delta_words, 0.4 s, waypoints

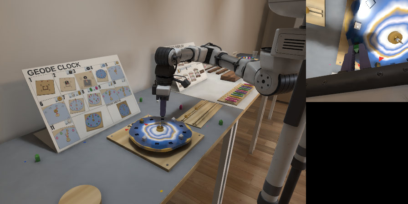R 46 349 736, -1 100 1, -15 1 -99, 11. Base. Camera 426, 1 38 92, 100 -1 0

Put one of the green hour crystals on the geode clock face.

R left 1 down 3 away 1 tipaway 0 close 11 B500500500
